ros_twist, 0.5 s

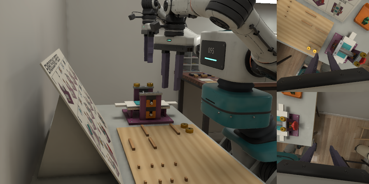R 313 -325 993, -1 0 -100, 1 -100 0, 60. L 323 83 945, 1 -1 -100, 59 -80 1, 38. Base. Camera 602 976 1122, -18 -96 -21, -98 18 2

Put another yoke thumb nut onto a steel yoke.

right_twist: {linear: {x: 0.000, y: 0.000, z: 0.000}, angular: {x: 0.00, y: 0.00, z: 0.00}}
right_gripper: {position: 0.060}
left_twist: {linear: {x: -0.062, y: 0.131, z: -0.128}, angular: {x: 0.00, y: 0.01, z: 1.68}}
left_gripper: {position: 0.038}
cmd_vel: {linear: {x: 0.000, y: 0.000}, angular: {z: 0.000}}
